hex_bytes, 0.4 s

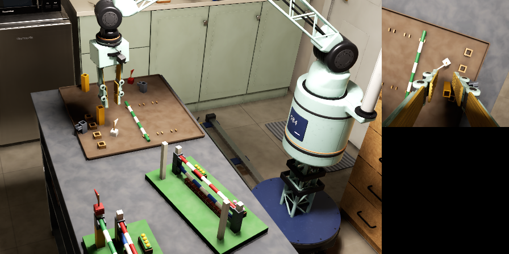R -221 964 1513, 2 100 0, -83 1 -56, 38. Base. Camera 1122, 5 58 82, 100 -9 0

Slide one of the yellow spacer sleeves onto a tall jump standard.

53D885912800800800C94800800800
